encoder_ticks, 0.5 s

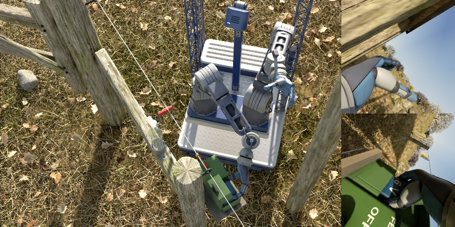R joints -18 18 27 94 -88 48 24, 739 116 928, 65 -63 -43, 69 72 -2, 59, tips 13 5 105, 18 77 105, 4 77 105, -10 77 102. L joints -17 -35 -13 98 83 -20 3, 494 225 1357, 83 -33 45, -33 -94 -8, 81, tips 13 10 103, 18 -89 104, 3 -89 105, -11 -90 102. Torso joints 224. Camera 1373 213 2888, -42 -20 -89, -27 96 -9
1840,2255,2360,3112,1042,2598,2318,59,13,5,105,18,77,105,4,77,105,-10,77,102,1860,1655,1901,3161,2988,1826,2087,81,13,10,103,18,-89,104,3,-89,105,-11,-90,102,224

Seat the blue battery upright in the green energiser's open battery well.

1837,2259,2356,3128,1022,2597,2344,45,13,53,90,17,46,100,3,60,102,-10,68,102,1860,1655,1901,3161,2987,1826,2088,81,13,10,103,18,-89,104,3,-89,105,-11,-90,102,224
